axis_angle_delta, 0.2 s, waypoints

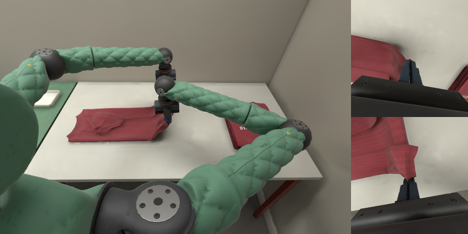R 607 -258 961, 0 -6 -100, 5 -100 6, 4. L 862 -247 961, 0 -6 -100, 4 -100 6, 5. Base. Camera -12 -269 1625, 70 -3 -72, -2 -100 2

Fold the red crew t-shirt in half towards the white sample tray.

right position: 0.0 2.7 2.4; rotation: -1.00 0.00 -0.02 1.7; gripper: 0.0
left position: 0.0 2.7 2.4; rotation: -1.00 0.06 -0.04 1.5; gripper: 0.0
base: 0.0 0.0 0.0
